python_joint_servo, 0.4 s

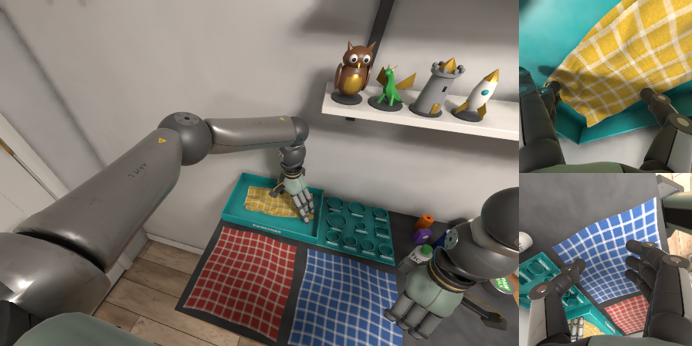R joints 110 51 -115 136 -75 3 14, 373 -226 118, -3 0 -100, -93 37 3, 54, tips 0 -37 145, 23 35 147, 0 35 147, -23 35 147. L joints 87 10 -107 57 -67 7 14, 658 73 21, 7 -8 -99, 57 82 -2, 110, tips 0 58 142, 23 -98 133, 0 -70 147, -23 -76 146. Torso joints 789. Base. Camera 134 24 650, 69 22 -69, 31 -95 0
right.servo_j([1.922, 0.892, -2.014, 2.366, -1.301, 0.059, 0.238])
right.gripper.move(0.054)
right.move_thumb(0.000, -0.037, 0.145)
right.move_index(0.023, 0.035, 0.147)
right.move_middle(0.000, 0.035, 0.147)
right.move_ring(-0.023, 0.035, 0.147)
left.servo_j([1.520, 0.176, -1.869, 1.001, -1.173, 0.115, 0.252])
left.gripper.move(0.110)
left.move_thumb(0.000, 0.058, 0.142)
left.move_index(0.023, -0.098, 0.133)
left.move_middle(0.000, -0.070, 0.147)
left.move_ring(-0.023, -0.076, 0.146)
torso.move(0.789)
base.move(0.000, 0.000, 0.000)

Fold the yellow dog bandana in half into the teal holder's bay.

right.gripper.move(0.055)
right.move_middle(0.000, 0.036, 0.147)
left.servo_j([1.520, 0.179, -1.868, 1.006, -1.176, 0.114, 0.253])
left.gripper.move(0.100)
left.move_thumb(0.000, 0.042, 0.144)
left.move_index(0.023, -0.102, 0.130)
left.move_middle(0.000, -0.075, 0.146)
